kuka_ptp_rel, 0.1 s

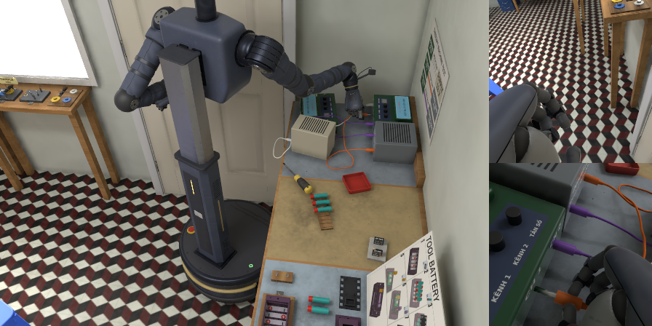R joints 39 2 12 42 -37 -94 157, 560 -396 31, 31 -28 -91, -90 -40 -18, 2, tips 17 34 106, 18 57 108, 7 46 62, -10 44 55, -22 42 50. L joints -56 4 4 134 -35 -94 149, 93 393 84, 28 31 -91, 74 -67 0, 11, tips 17 -28 106, 18 -66 108, 7 -43 74, -10 -40 66, -21 -39 60. Torso joints 839. Base. Camera -1009 -1029 1311, 55 48 -68, 60 -79 -7

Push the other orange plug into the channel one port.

R: PTP_REL {A1 -0.03, A2 0.05, A3 0.02, A4 0.17, A5 0.01, A6 -0.07, A7 -0.12}
R: GRIP(0.0)
L: PTP_REL {A1 -0.05, A2 0.02, A3 0.05, A4 -0.01, A5 0.06, A6 0.07, A7 0.03}
L: GRIP(11.8)
